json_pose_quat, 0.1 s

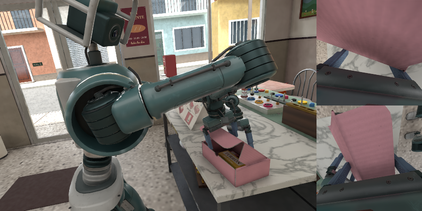R 459 -15 138, 22 2 -98, -97 -2 -22, 110. L 594 39 54, 4 -31 -95, -2 95 -31, 110. Base. Camera 69 -612 530, 21 93 -30, 96 -25 -11
{"right": {"position": [0.459, -0.015, 0.138], "rotation": [0.084, -0.711, 0.694, -0.073], "gripper": 0.110}, "left": {"position": [0.594, 0.039, 0.054], "rotation": [0.019, -0.013, 0.987, -0.158], "gripper": 0.110}, "base": [0.000, 0.000, 0.000]}

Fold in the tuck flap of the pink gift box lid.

{"right": {"position": [0.439, -0.015, 0.174], "rotation": [0.070, -0.712, 0.696, -0.057]}, "left": {"rotation": [0.019, -0.012, 0.987, -0.158]}}
